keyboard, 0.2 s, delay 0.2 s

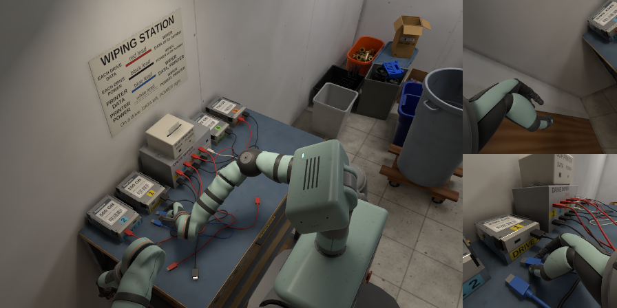R -246 1122 792, -71 67 19, 26 0 97, 2, tips 14 29 104, 15 51 106, 5 37 58. L -286 900 390, -2 98 -17, 99 0 -14, 16, tips 13 -19 104, 13 -59 105, 6 -36 62. Base. Camera 1132, 0 71 70, 100 0 0

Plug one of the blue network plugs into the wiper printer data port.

R> r7 w1 x2 middle 0 0 -1
